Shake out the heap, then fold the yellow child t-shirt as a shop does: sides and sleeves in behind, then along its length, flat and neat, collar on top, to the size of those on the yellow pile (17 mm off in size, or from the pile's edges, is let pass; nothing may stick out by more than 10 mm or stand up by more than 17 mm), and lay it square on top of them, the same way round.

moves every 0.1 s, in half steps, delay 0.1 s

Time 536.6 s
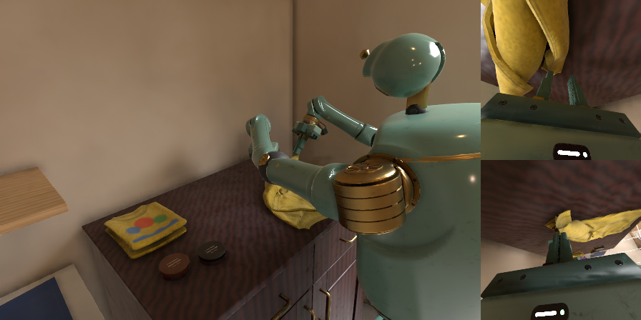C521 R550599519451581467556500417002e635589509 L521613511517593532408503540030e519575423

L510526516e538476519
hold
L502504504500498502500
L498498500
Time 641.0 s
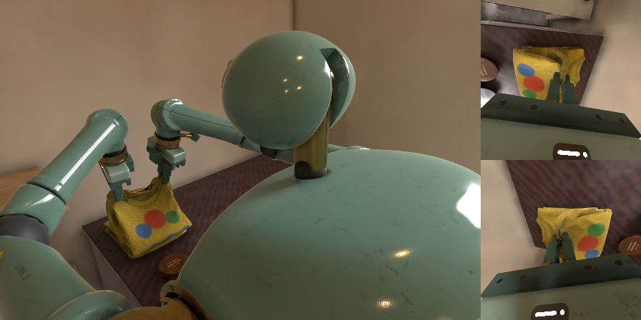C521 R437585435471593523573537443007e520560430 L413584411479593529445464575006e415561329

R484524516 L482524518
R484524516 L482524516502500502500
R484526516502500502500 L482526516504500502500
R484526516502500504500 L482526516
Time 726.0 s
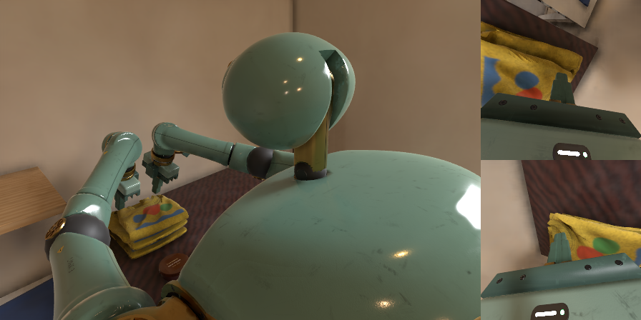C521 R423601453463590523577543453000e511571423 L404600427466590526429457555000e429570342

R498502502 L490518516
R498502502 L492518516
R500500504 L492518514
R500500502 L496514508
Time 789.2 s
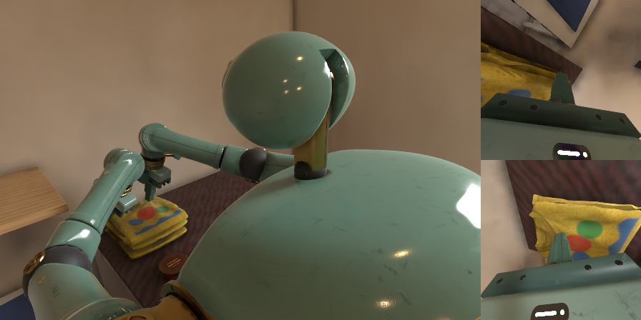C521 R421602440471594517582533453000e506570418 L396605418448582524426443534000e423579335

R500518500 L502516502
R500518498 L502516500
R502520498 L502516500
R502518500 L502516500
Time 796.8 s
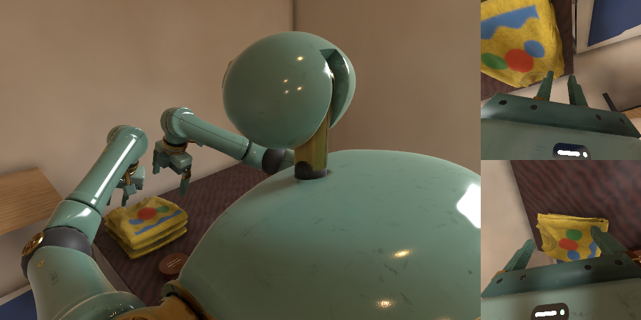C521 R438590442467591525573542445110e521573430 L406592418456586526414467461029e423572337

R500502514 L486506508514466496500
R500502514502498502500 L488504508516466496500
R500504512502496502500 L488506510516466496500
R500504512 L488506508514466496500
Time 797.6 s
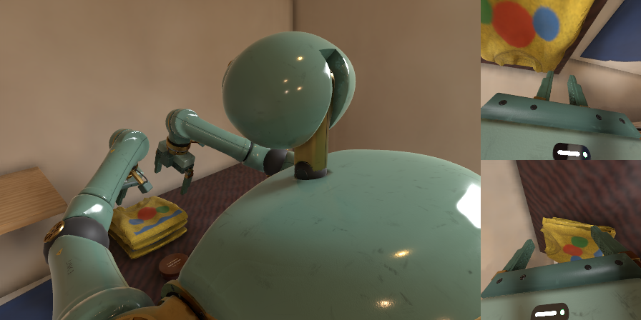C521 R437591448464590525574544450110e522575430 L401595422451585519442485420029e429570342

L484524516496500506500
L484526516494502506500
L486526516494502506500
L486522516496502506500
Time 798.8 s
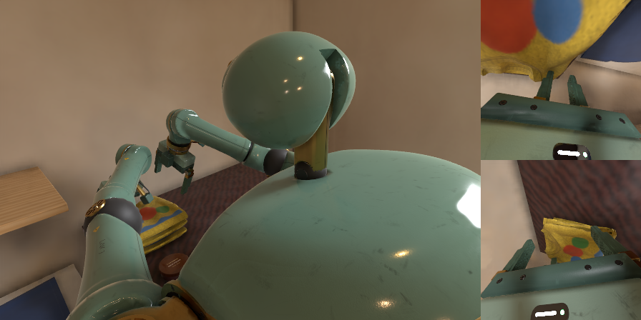C521 R437591448464590525575544450110e522575430 L395607428445583513446478419029e441567350

L500510500
L502508500
hold
L500502500
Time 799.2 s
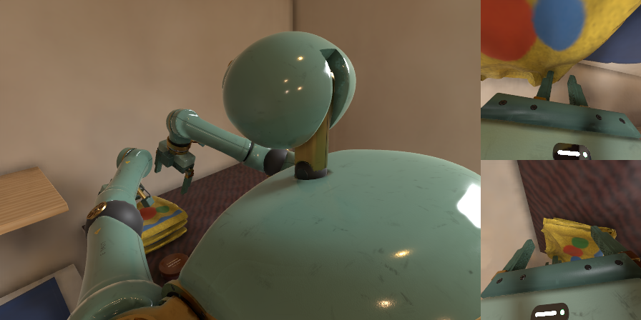C521 R438591448464590525575544450110e522575430 L395609428445583513446478419029e441568350

hold
hold
L502500500500502500497
hold
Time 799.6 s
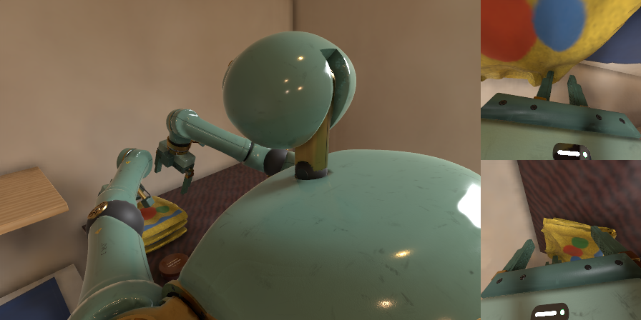C521 R438591448464590525575544450110e522575430 L395609428445583514446478419028e441568350

L502502500500500500497
hold
L502500500500500502497
hold
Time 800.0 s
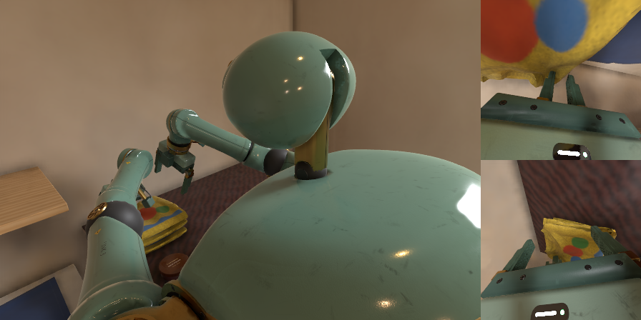C521 R438591448464590525575544450110e522575430 L395610429445583514446478419022e441568350

L502500500500500500497
L502500502
L502500502500500500497
hold
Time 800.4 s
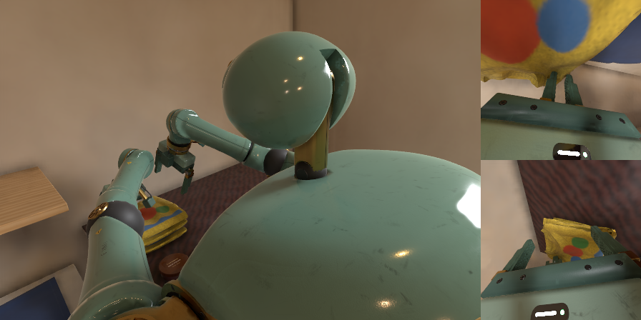C521 R437591448464590525575544450110e522575430 L396610429445582514446478419016e442568351

L502500500502500502497
hold
L502502500500500500497
L502502502500500500500
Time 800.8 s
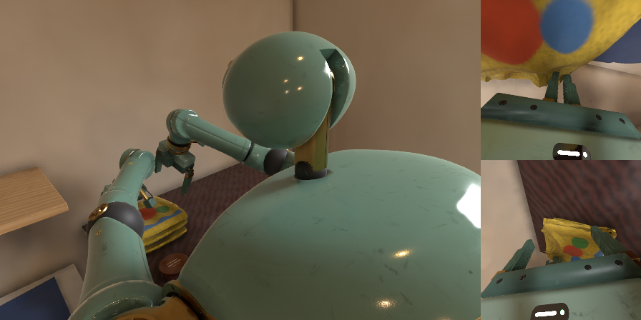C521 R437591448464590525575544450110e522575430 L396610429444582515446478419011e441569350

L502500502500500500497
L502500500
L502500500
L502500502500500502500
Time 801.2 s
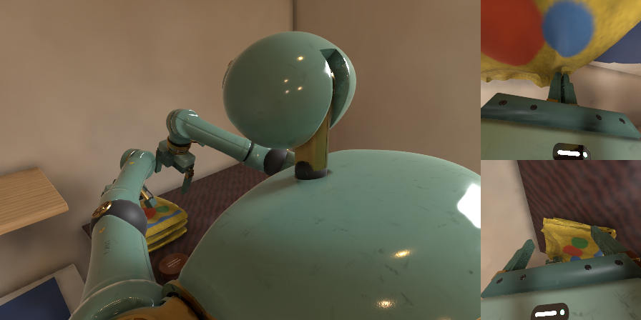C521 R437591448464590525575544450110e522575430 L396610430444582515446478419003e443568351

L502500502
L504500502500500500506
L504500502502502500500
hold
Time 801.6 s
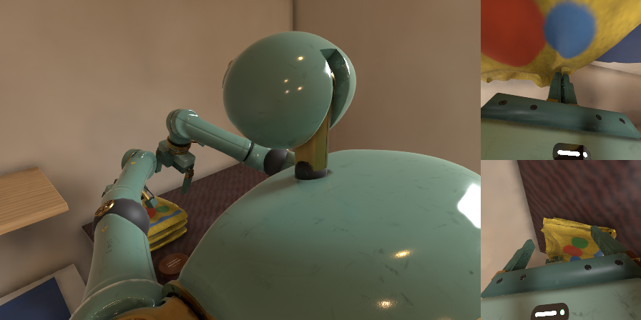C521 R437591448464590525575544450110e522575430 L396610430444581515446477419003e444568351

L502502500
hold
hold
hold
hold
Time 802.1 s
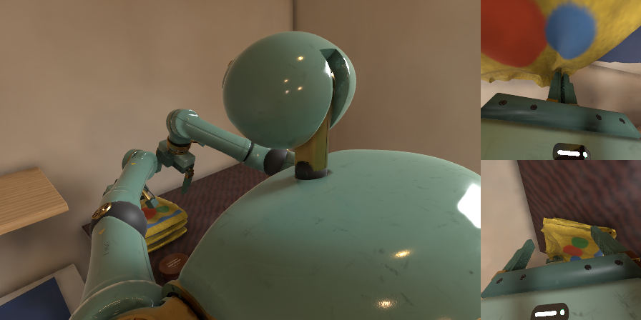C521 R437591448464590525575544450110e522575430 L397610430444581516446478419004e443569351

hold
L500496500
L500492500502500498500
L500488498504500496500
L500488496506500498500
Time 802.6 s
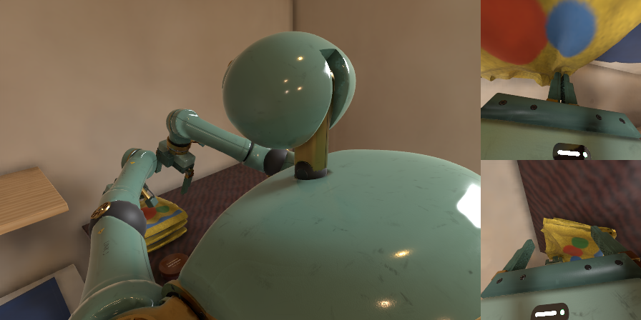C521 R438591448464590525575544450110e522575430 L397609431444581516446479419004e442569351

L500488498506500498500
L498488498504498498500
L498490496504498496500
L498496494504500496500
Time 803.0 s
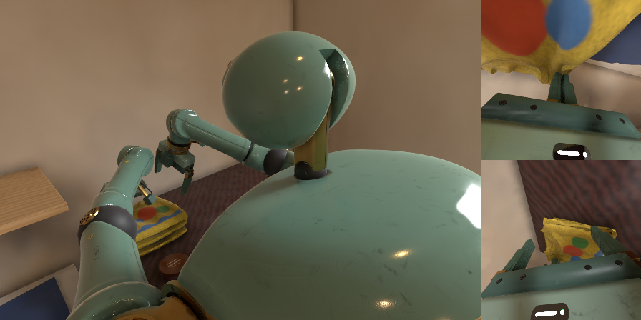C521 R437591448464590525575544450110e522575430 L397607430446582519446483418004e439570349

L496498492506500496500
L496498494506498496500
L496498494506498496500
L498498494506500498500
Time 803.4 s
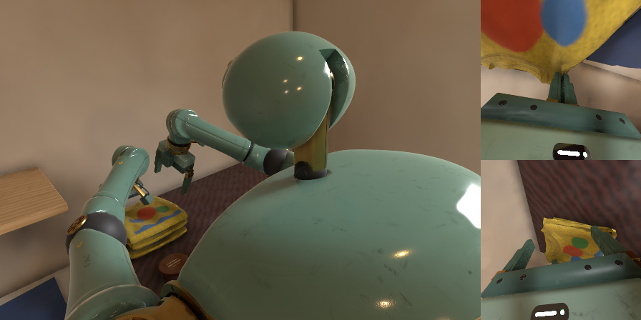C521 R437591448464590525575544450110e522575430 L396607429448583522446488417004e435571346

L496498494506500498500
L496500494506498496500
L496498494506498496500
L498498494506500496500
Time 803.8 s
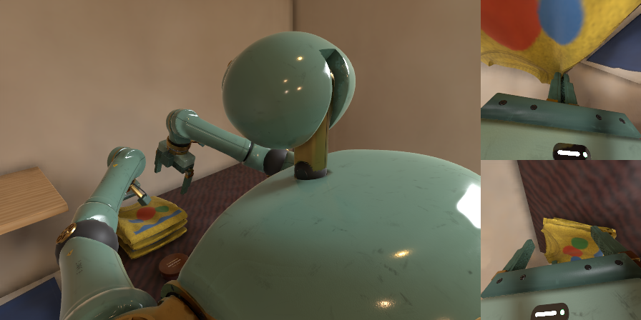C521 R437591448464590525575544450110e522575430 L395607428450583525446493416004e431573344

hold
L500500496
hold
hold
L500502500502498500500
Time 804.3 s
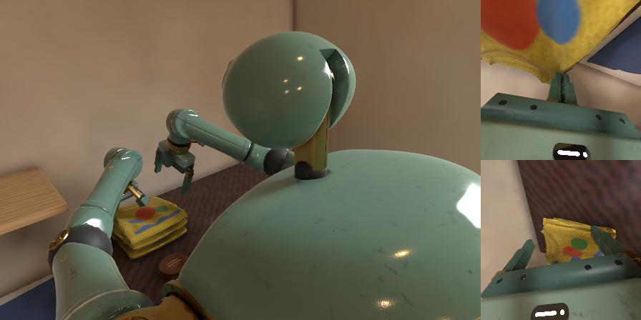C521 R437591448464590525575544450110e522575430 L395607427451583527446495416004e429575342

L500504500504498498500
L502506500504498498500
L502504500504498498500
hold
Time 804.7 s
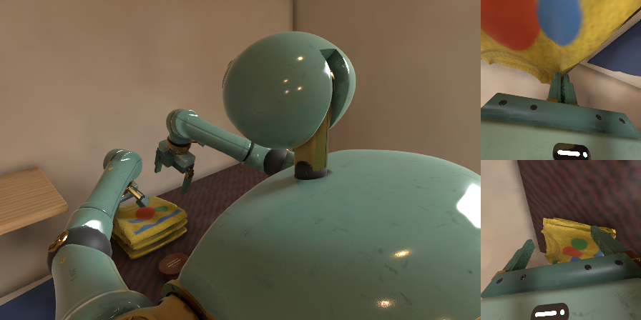C521 R437591448464590525575544450110e522575430 L395608428452583528447498415004e429576341

hold
hold
L498498496502496500518
L494498492502494500500
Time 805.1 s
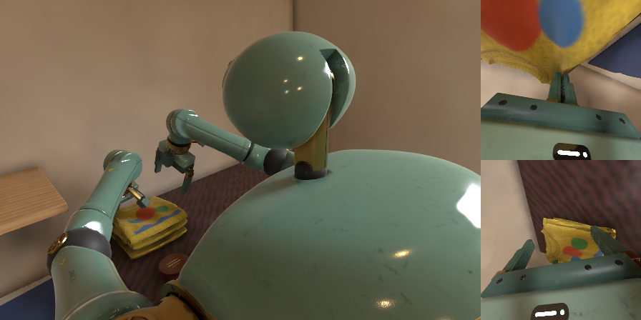C521 R437591448464590525575544450110e522575430 L395608428452583528447499415005e429576341

L494498490502492500500
L492496490502492500500
L492494490502490500500
L492492488502488502500
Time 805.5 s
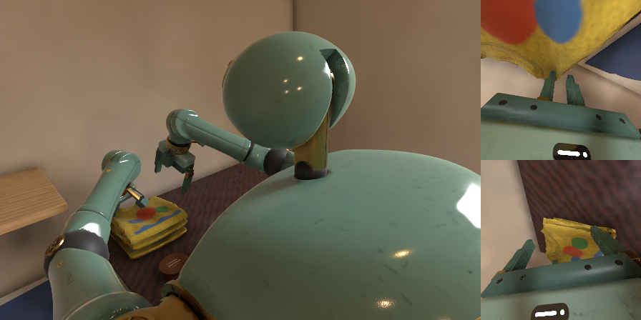C521 R437591448464590525575544450110e522575430 L393608426451583527452500412022e428576340

L492492488502486502500
L492492488500486502500
L498482494
L504472496
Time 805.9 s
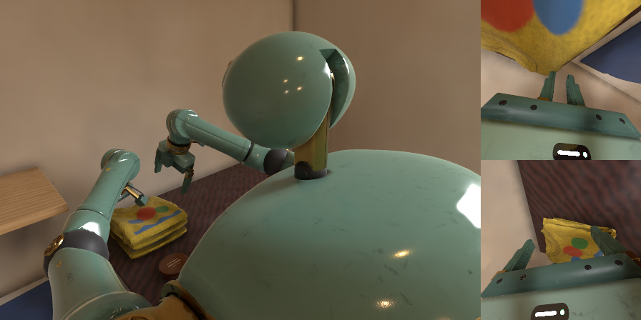C521 R437591448464590525575544450110e522575430 L391606424447582523461500408022e428576340

L508466498
L506468498
L506478500
hold
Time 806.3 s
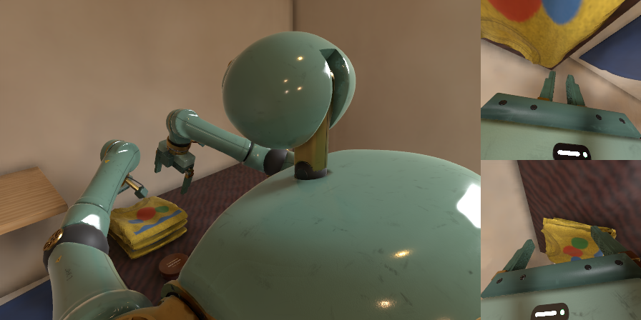C521 R437591448464590525575544450110e522575430 L392600424447582523461500408022e428574341

hold
hold
R504492482498504498500 L522484489498506496540e488500486
R507486464498508496500 L542468479496514492540
R509482456498510496500 L551460473496518490540
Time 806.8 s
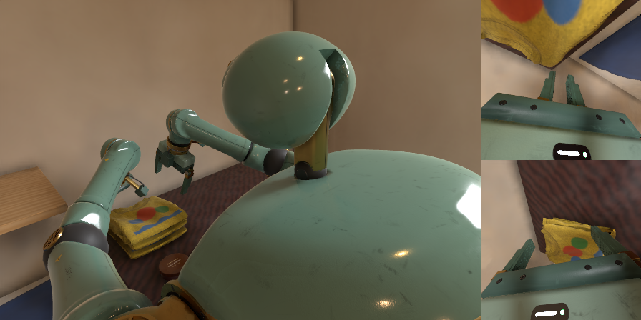C521 R438591447464590524574543449110e522575430 L394599423448583523460500409032e428573341

R509484460498510496500 L551464473494520490540
R505492472 L538476481490526496538
R502496484498502498500 L520488490486530502500
R500498492 L510496492486532506500
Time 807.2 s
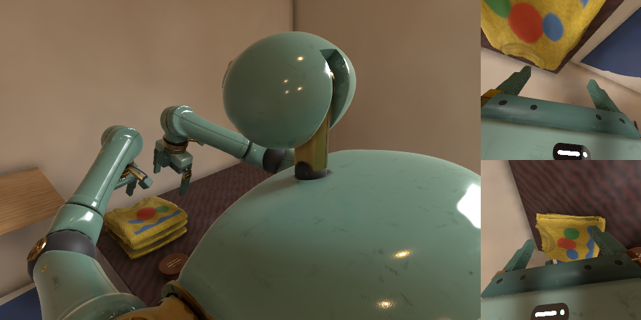C521 R439588439468591526572541444110e521572430 L404592418456586527446499416110e424574337

R502496494 L510496494486534506500
R502496492500502500500 L512496494486534508500
R502496492 L514494494486534508500
R500498492500502500500 L512494492486532508500
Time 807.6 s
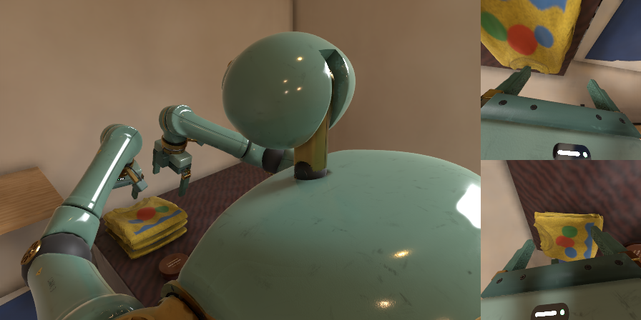C521 R439588438469592525572540443110e521571430 L406591417459587528428488432110e423575336

R500498492498502498500 L510494492486532506500
R500498492 L510496492486532506500
R500498492 L512496494486534508500
R500496492500502500500 L512496494486534508500
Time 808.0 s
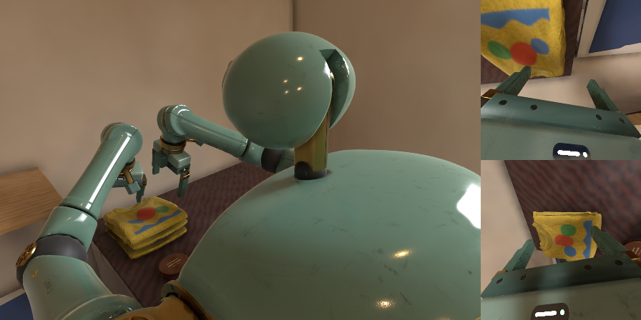C521 R439588436470592525571539442110e520570430 L408590416461587529415478453110e422575335

R500496492 L512494492486532508500
R500496492 L510494492486532508500
R502498492 L512496494486534506500
R502498494500502500500 L512496494486534506500
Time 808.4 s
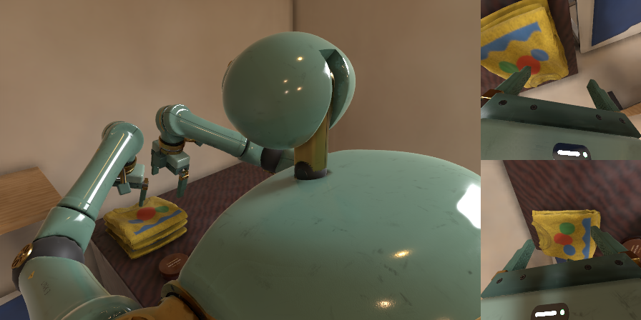C521 R439587435470592525571539441110e519570430 L410589414463588530408468477110e421574334

R500498494 L512494492488532508500
R500496492 L510494492488532508500
R500498490500502498500 L510496492486532506500
R502498492 L510496492486532508500
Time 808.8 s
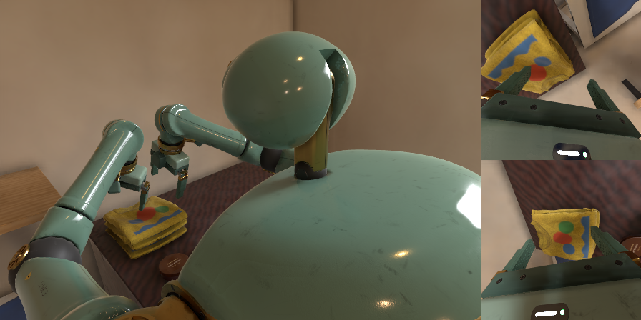C521 R439587434470592525570539440110e519569429 L412589413465589530407463500110e420574333

R500498492 L512496492486534508500
R500496492498502500500 L512496494486534508500
R500496492 L512494494486534506500
R502496492 L512496492486532506500
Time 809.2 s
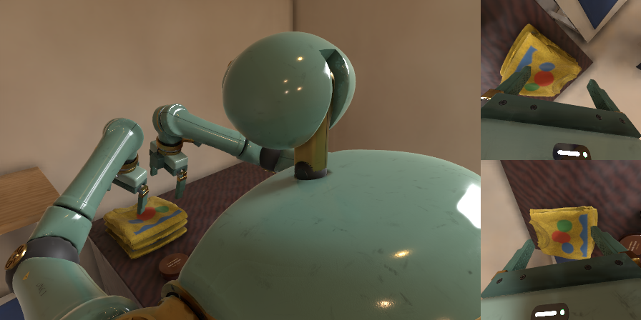C521 R439587432472592525570538439110e518568429 L414588412467590529414459530110e420574333

R502498492 L512496492486532508500
R500498492500502500500 L512496492486532508500
R500498494 L512494494488532506500
L506496494492520504500
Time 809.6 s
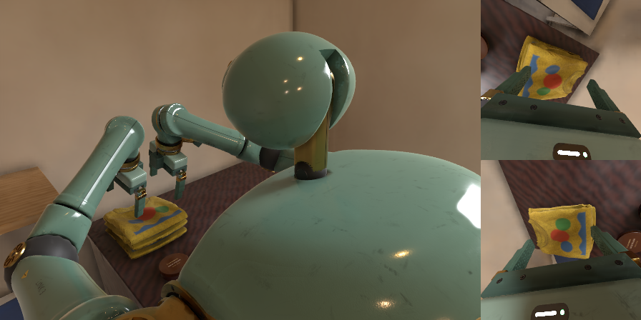C521 R439587430472593525569538438110e518568429 L417587410469591528426459553110e420573333

R502498498
hold
hold
R518500510500498498500 L490518508492496494460
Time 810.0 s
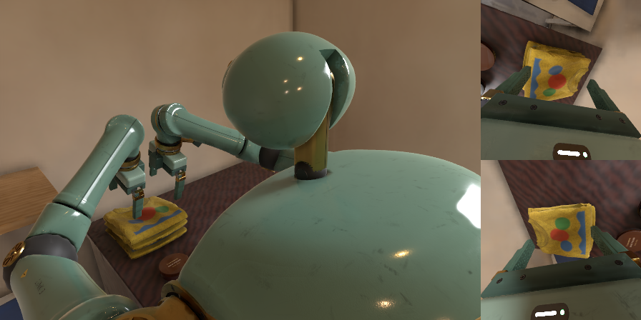C521 R439586430472593525569538438110e518567429 L417587410470591527432459561110e419572333

R536500519 L480536516484494488460
R547500527500498500500 L476546521480494484460
R547498527500496500500 L476546519480492484460
R545498523 L476544517480492484466
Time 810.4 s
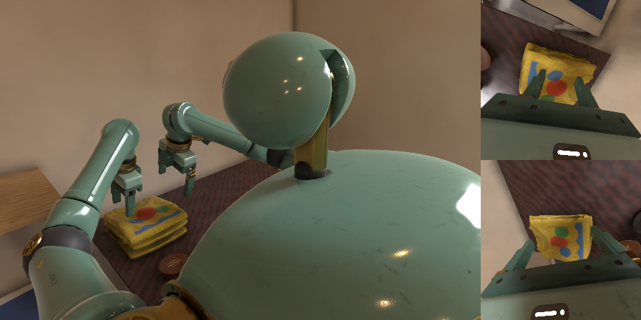C521 R446587434472593525570538439110e524568432 L413594413477596515427473562042e423572337

R542498521500498500500 L478544517480494486500
R528498515e524510509 L488538510488496492500
L496530504
L498524498
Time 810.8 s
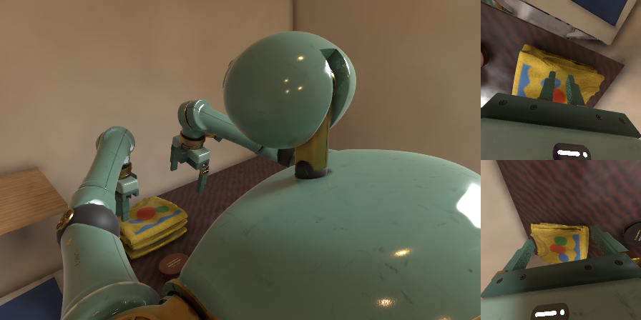C521 R453586439471593524571538440110e531569436 L410603416485599503422486562022e433567345

L498524498
L502526500
L502524500
L500516498
